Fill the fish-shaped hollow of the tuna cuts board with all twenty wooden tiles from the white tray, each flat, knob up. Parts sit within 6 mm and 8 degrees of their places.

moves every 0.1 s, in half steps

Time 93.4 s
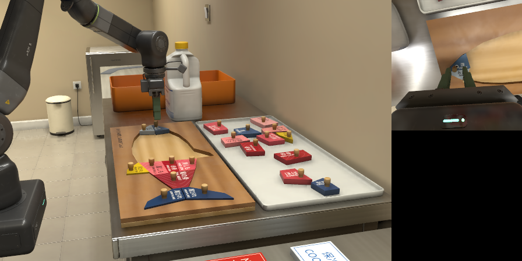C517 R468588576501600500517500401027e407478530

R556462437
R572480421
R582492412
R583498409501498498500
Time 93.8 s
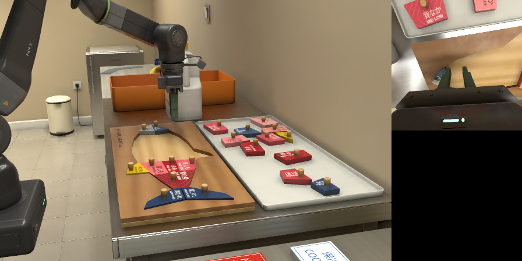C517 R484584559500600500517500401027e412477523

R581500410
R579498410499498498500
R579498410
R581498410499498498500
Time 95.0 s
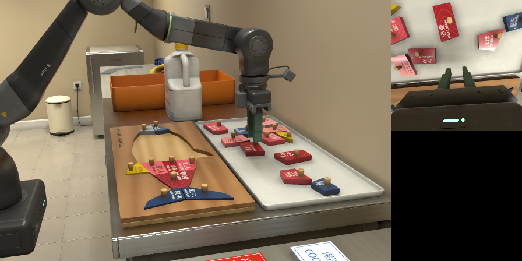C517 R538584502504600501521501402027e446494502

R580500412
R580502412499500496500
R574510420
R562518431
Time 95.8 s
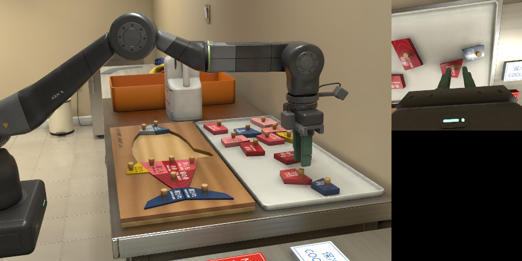C517 R560590478505600501521500402027e466517491

R498498501500498500500
hold
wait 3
R497498503
hold
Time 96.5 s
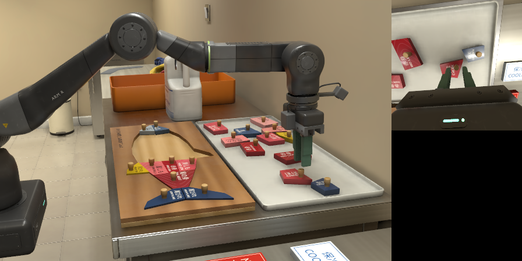C517 R560590479505600501522500402027e466517491

R497498503
hold
hold
hold
R498518501
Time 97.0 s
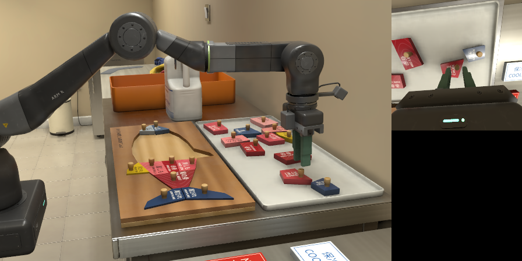C517 R560590479505600501522500402027e466517491

R498538501
R498538501500502500500
R498524501
R496510501
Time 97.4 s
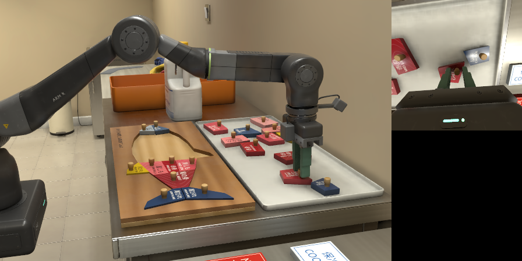C517 R560597479505600501521500402027e467519491

hold
R498498501
R498498501500500500473
hold
hold
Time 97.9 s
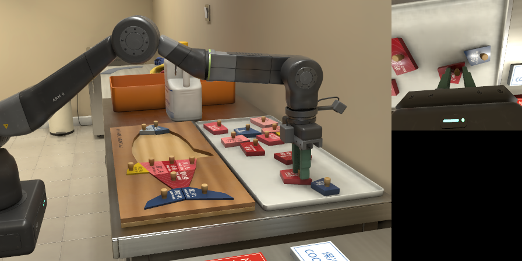C517 R560598479505600501521500402027e467519491

hold
hold
hold
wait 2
R498480501
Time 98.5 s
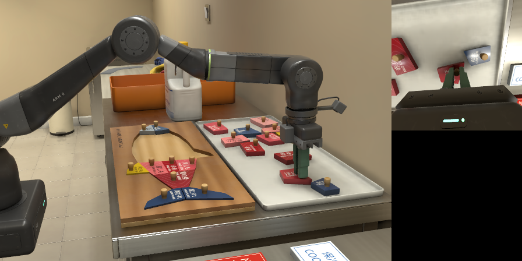C517 R560598479505600501521500402012e467519491

R496460501
R486440508
R470434520500502500500
R443442542500508500500
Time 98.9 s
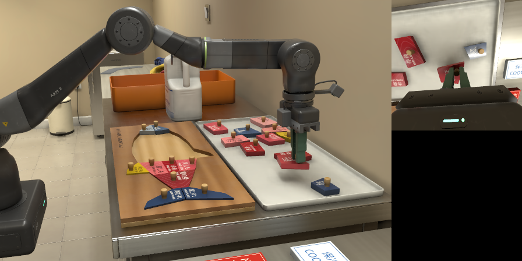C517 R557587481505600501521500402012e463513492

R419462561500518500500
R405482571500530500500
R401494572500540500500
R401498572501548502500
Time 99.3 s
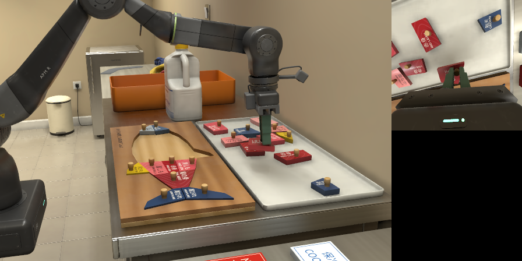C517 R538582495506600500500500400012e447494499

R403498570501552502500
R403498570500552500500
R403498570500552500500
R403498572502554501500
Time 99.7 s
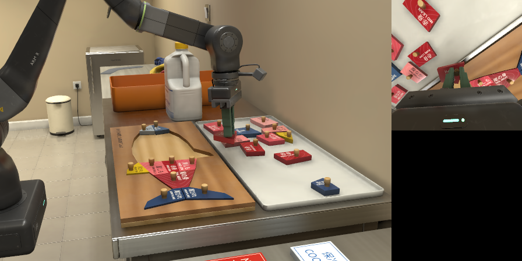C517 R517582510506600497462500408012e431482505

R403500572502554501500
R403498570500554500500
R403498570500554500500
R403498570502554501500
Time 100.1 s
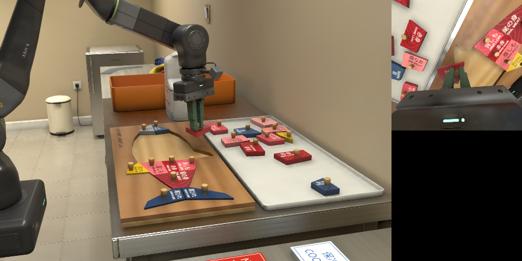C517 R497582526504600496429500430012e417475510

R403500570502552501500
R405498569501552502500
R403498572500552500500
R403500572500544500500
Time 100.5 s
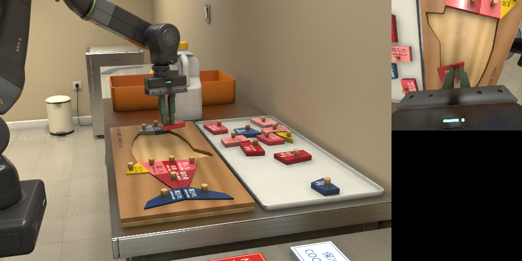C517 R476582541502600495407500462012e405471513

R405504569502536501500
R417516560502524501500
R432530547502512501500
R460538527
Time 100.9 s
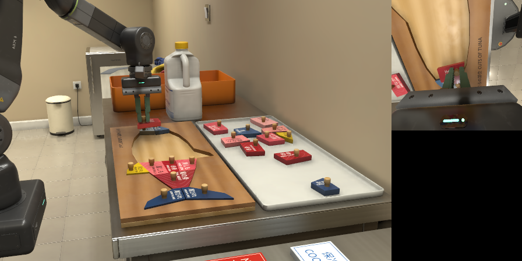C517 R458586555501600495402500480012e398470516

R486536510500502500500
R498522501
hold
hold
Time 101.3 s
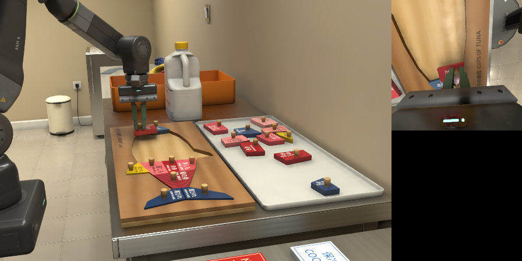C517 R456591556501600495402500481012e399471519

hold
hold
R501498498
R503500495
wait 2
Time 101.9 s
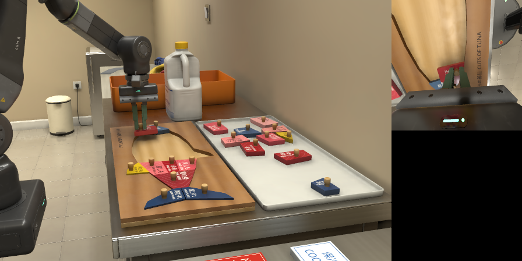C517 R457591556501600495402500481012e399471519

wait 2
R499502496
R499506496
R499510498
R498510499
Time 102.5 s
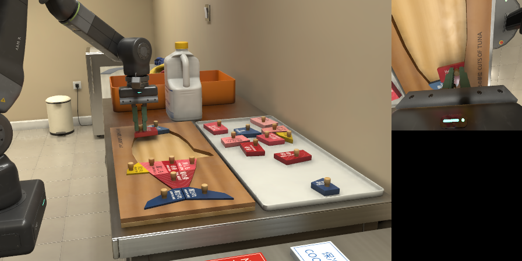C517 R457593555501600495402500481012e400471520

R498508499
R498508501
R497506503
R497504503
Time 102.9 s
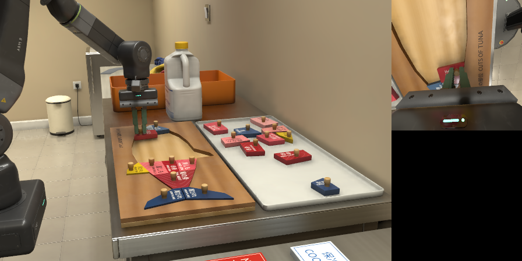C517 R456595556501600495402500481012e401472521

R495502503
R497504503
R498504501
R498502499500500500515
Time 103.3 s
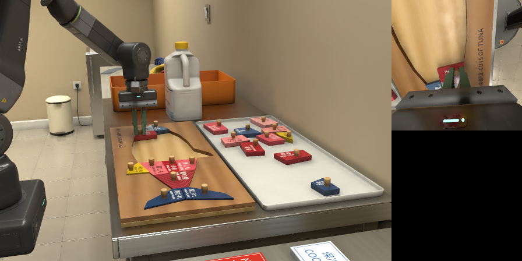C517 R456596557501600495402500481012e401472522

hold
hold
hold
hold
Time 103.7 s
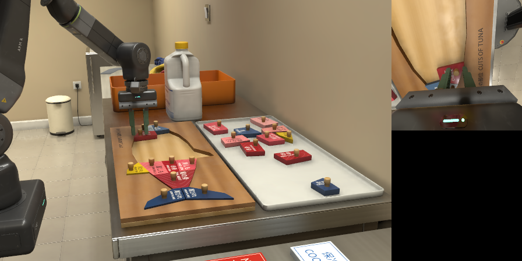C517 R456596557501600495402500481027e401472522

hold
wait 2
R499482498
R501462496
R516450483502498499500
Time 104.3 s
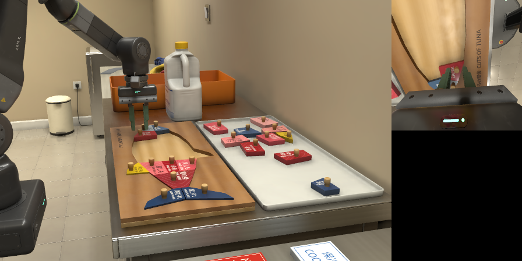C517 R456591556501600495402500481027e399471520

R537450469500496500500
R563462450498490501500
R582480434498480499500
R592494425496468499500
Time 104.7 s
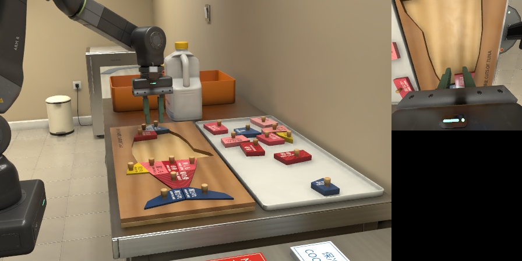C517 R471584545502600494405500470027e402470515

R593498423493458498500
R594500425493452496500
R592498425495448495500
R592498425494446493500
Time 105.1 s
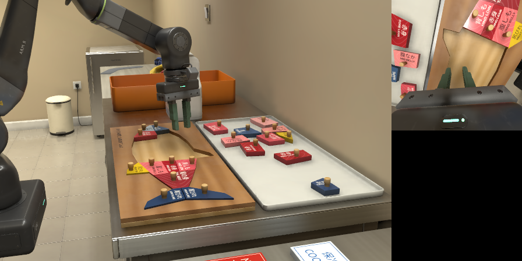C517 R491584529507599492422500438027e413474512

R592498425494446493500
R592500425494446493500
R592500425494446491500
R592498425495446491500
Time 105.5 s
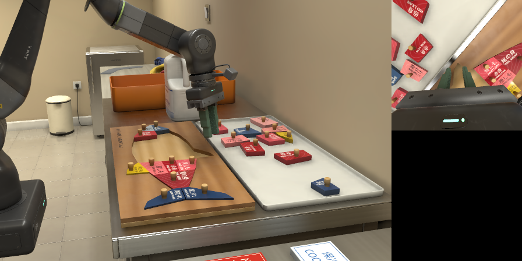C517 R511584513515599492452500412027e423478507

R592498425495446491500
R592498425495444491500
R590498428498444492500
R590498428500446492500
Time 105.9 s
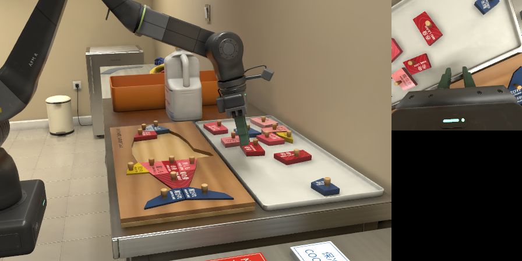C517 R532584497523597499492501400027e434484500

R592500425500446492500
R592500425500446492500
R592498427500448492500
R590498428502454491500
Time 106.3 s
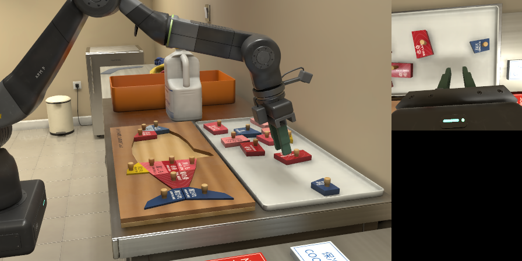C517 R552584481526596509530501405027e448494491

R588500428502462493500
R582508434501474496500
R572516443501484496500
R550522462
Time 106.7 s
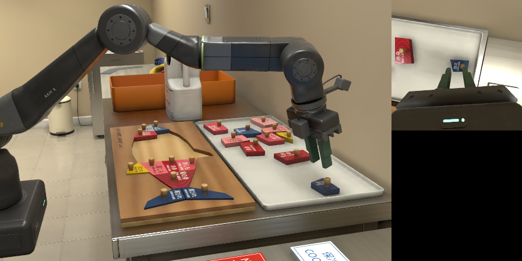C517 R569587467527595515546501411027e463513482

R527522478
R509512494
hold
hold
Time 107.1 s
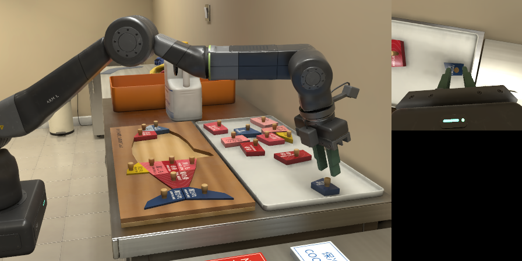C517 R571590465527595515546501411027e466519480

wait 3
R499498502
R497496505
hold
hold
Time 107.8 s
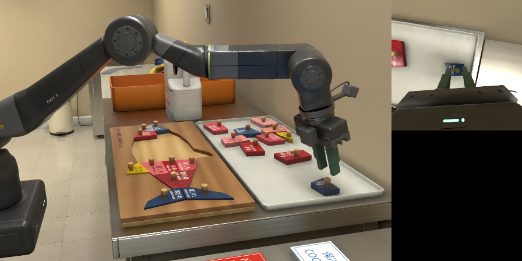C517 R571590466528595515546500411027e466518480

hold
R497520503
R497538503498500501500
R498538501
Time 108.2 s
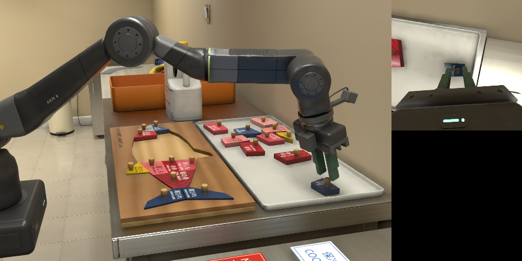C517 R571594466527595514546500411027e467520480

R498522501
R496510501
hold
hold
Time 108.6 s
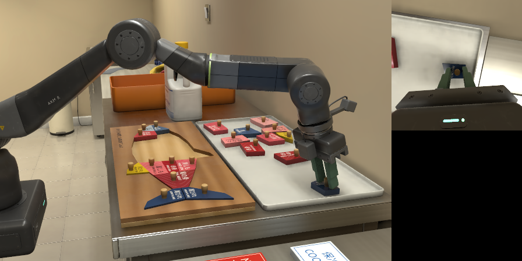C517 R571597466527595514546500411027e467520481

R498498501499498498473
hold
R498498501500500500500
hold
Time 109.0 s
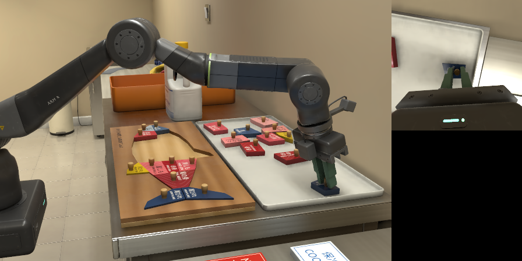C517 R571597466527595514547500412013e467520480

hold
hold
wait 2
R498478501
R495456503
